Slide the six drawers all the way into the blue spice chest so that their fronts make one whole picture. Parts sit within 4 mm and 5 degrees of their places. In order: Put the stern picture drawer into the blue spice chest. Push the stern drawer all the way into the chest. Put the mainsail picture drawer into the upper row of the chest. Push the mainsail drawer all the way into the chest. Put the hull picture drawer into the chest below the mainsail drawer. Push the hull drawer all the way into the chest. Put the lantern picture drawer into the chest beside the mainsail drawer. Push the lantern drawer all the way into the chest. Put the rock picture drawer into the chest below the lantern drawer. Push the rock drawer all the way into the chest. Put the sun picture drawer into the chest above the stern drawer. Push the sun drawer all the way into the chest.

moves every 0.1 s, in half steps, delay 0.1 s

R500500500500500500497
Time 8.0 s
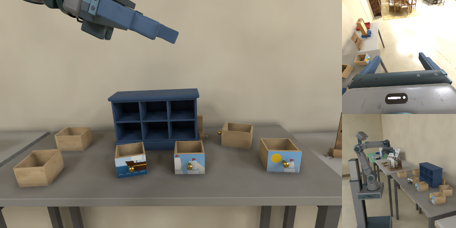C518 R500500338587544480480495402110e405486275

R498504504505502501500
R494512513514504504491
R486526527527510510500
R479540543541516515489
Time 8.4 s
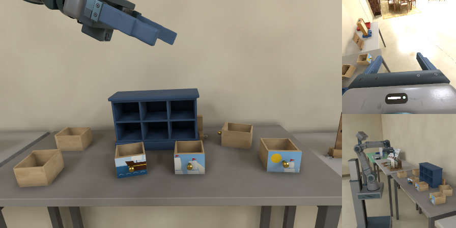C518 R499502340586547481478502403098e405486275

R474550555553522520500
R468556560561526525489
R467560563563530528500
R466558564561532529490
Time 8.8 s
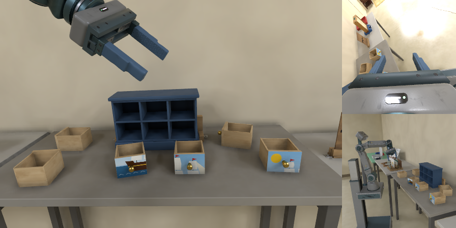C518 R493513352574566490459534416076e407484280

R466558564558534531500
R466556564557536534489
R466556564554538538500
R466554564550540538491
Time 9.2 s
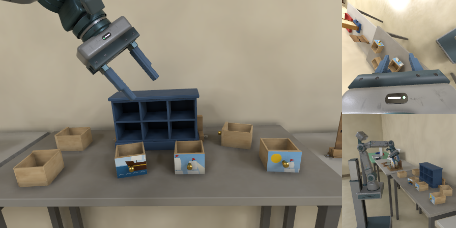C518 R486526366556583506430551450055e410483285

R464556565547544537500
R463558568543548535495
R461562569539554531500
R460566567535560524500
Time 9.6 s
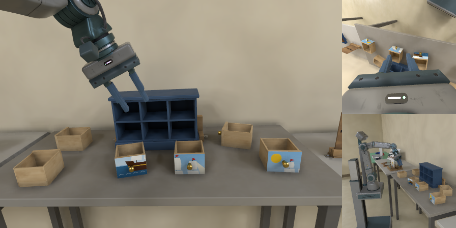C518 R478538380537591520408539494041e413481291

R458574564531564517500
R458578559525568511500
R456582556523570507500
R455582554524572505500
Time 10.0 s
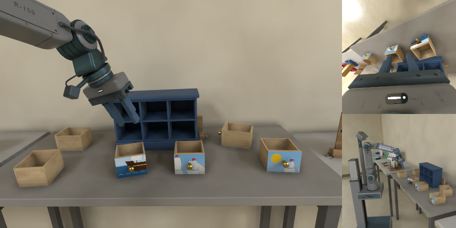C518 R469554394537590522414524545041e416481300

R454582552524572502500
R456580551523570500500
R459576549524566498500
R462570546524562498500
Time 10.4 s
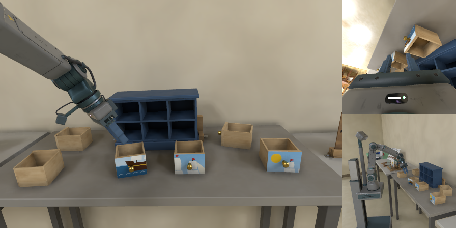C518 R459572405546588515449512585041e422482315

R468558537521550497500
R477540525514534496500
R488522512508520498500
hold
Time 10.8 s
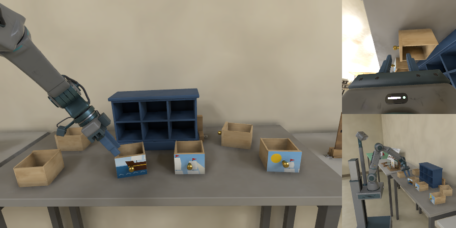C518 R453583412552585510479501598041e426485331

R500502500503502501500
hold
hold
R504506502
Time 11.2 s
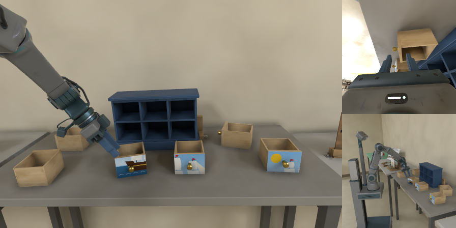C518 R453584412552585511481500598041e426486333

R506516506
R514528508498498501500
R519538509
R523540507
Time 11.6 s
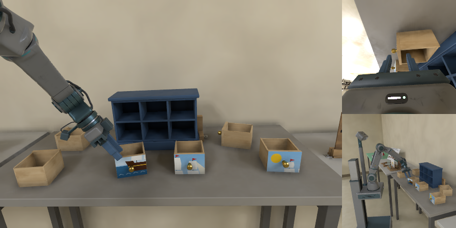C518 R455588414552585510480500598041e427487335

R521536504
R514524501
R510514501
hold
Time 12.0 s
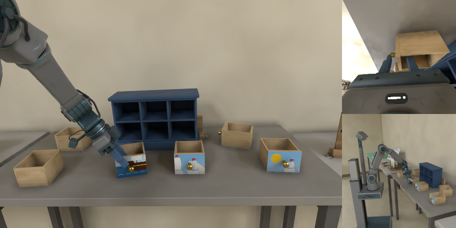C518 R459595415552585510480500598041e429489340

hold
R500500500500500500460
hold
hold
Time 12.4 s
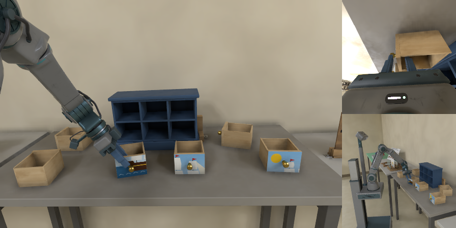C518 R459595415552585510480500598017e430489341

hold
hold
R498492501
R495484503500502500500
R486470515502510499500
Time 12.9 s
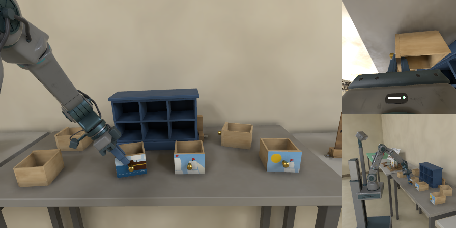C518 R459594415552585510480500598009e430489340

R474460531502518499500
R462456546500526500500
R456458551500530500500
R462470543500524500500
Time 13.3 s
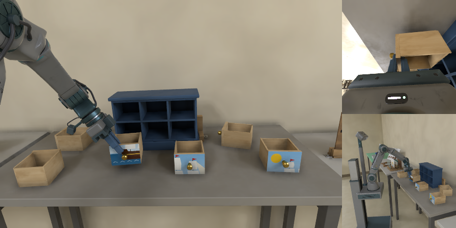C518 R453586422553585502495500600009e428491344

R477482528500514500500
R489490513502508499500
R495494507
hold
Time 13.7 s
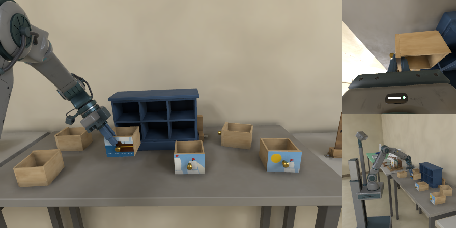C518 R448583427553585497506500600009e427494350

hold
hold
R500500504
R501500513
R501500525
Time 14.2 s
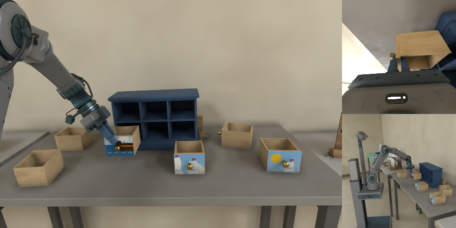C518 R448582428553585497506500600009e427494351

R500500532
R501498534
R502498531
R501500525
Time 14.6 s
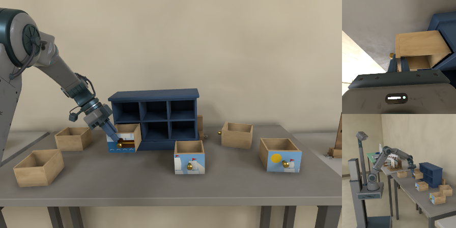C518 R448582435553585497506500600009e427497356

R500500516
hold
hold
hold
R501500509502500499500
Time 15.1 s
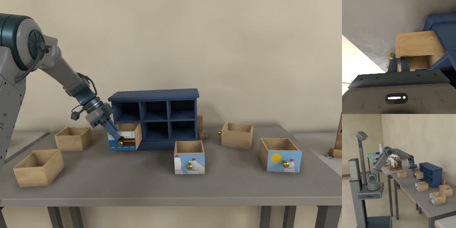C518 R448582438553585497506500600009e427499359

R501502518504500500500
R502504531507500500500
R503504540507500500500
R502504536506498499500
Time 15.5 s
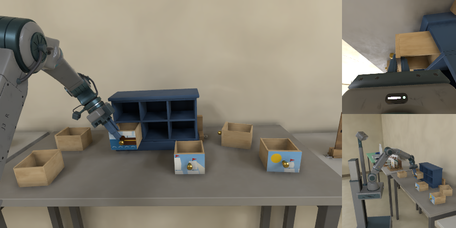C518 R449583442553585499506497600009e427501361

R501504525
R500500512504500500500
R500500504
hold
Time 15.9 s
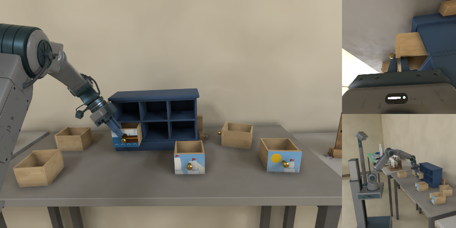C518 R449584447553585502505494600009e427504364

hold
R500500500500500500523
hold
hold
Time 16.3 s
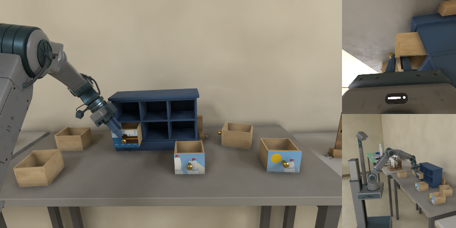C518 R449584448553585503505494600031e427504364

hold
R497494499
R492486498
R485474497498496501500
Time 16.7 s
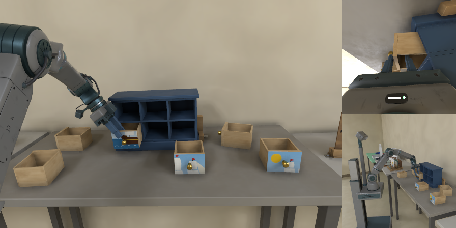C518 R448583448553585503505494600032e427503364

R479464496498490504500
R482462490497478506500
R493470483494462510500e521468453
R502482480494446513500
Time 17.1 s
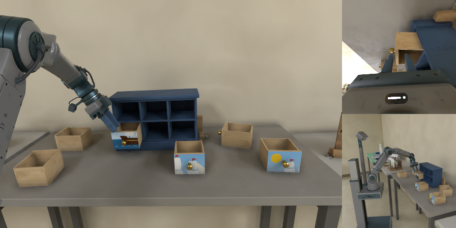C518 R445576446550587507493496600032e426500360

R512494477494434513500
R514500473497426511500
R516500472500424507500
R515504475502424503500
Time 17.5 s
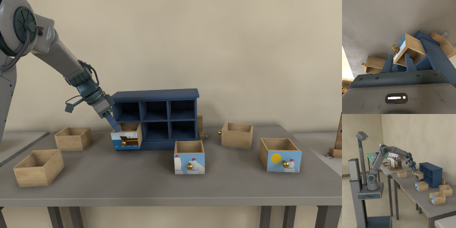C518 R447575441534590526446497584032e432492345

R514514480506424499500
R511528487511424496500
R509540495514426492500e543498470
R507544505515434489500
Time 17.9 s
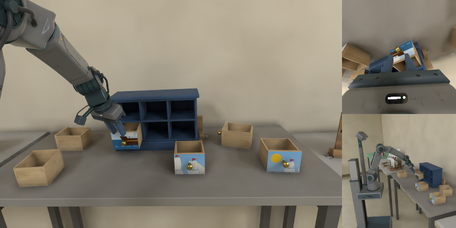C518 R450579437516588545410495542032e437487333

R507538517515446489500
R504522530511462491500
R502508543507478496500
R503496554503490498500
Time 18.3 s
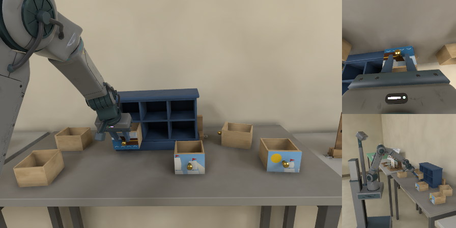C518 R451585442504582557400500508032e448490333

R504488558
R501486557
R502488555
R503492545
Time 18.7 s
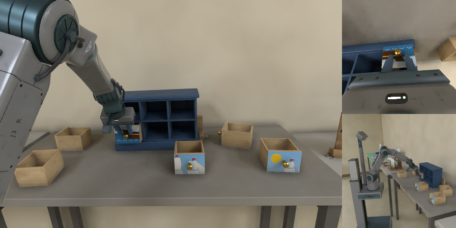C518 R451583454503582557400500505032e452495340

R503496533
R501496522
R502498515
hold
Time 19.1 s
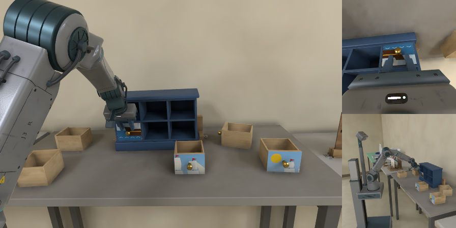C518 R452582460503582557400500506032e453498346

hold
R499500505
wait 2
R500496496
R499490482
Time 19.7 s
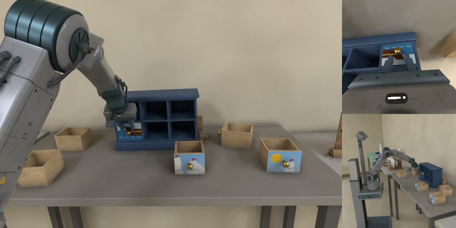C518 R452582460503582557400500505032e453498346

R499482459
R502474441499504503500
R515478431500516507500
R532486432498530513504
